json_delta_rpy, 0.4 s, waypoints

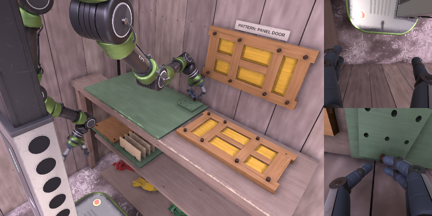R 745 -111 922, 28 2 -96, -25 97 -5, 19, tips 0 -19 146, 12 17 147, -12 17 146. L 110 221 619, -17 0 -98, -98 0 17, 126, tips 0 75 145, 12 -74 147, -12 -74 147. Base. Camera -258 -734 1574, 63 56 -54, 68 -73 5

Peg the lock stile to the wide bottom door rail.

{"right": {"position": {"x": 2.0, "y": 5.9, "z": -22.3}, "rotation": {"roll": -0.2, "pitch": -0.1, "yaw": 0.2}, "thumb": {"thumb_x": 0.0, "thumb_y": -0.2, "thumb_z": -0.3}, "index": {"index_x": 0.0, "index_y": -0.1, "index_z": -0.4}, "middle": {"middle_x": 0.0, "middle_y": -0.5, "middle_z": -0.2}}, "left": {"position": {"x": 0.0, "y": -0.8, "z": 0.3}, "rotation": {"roll": -0.4, "pitch": -0.2, "yaw": 0.0}}, "base": {"forward": 0.0, "left": 0.9, "turn_left": 0.0}}
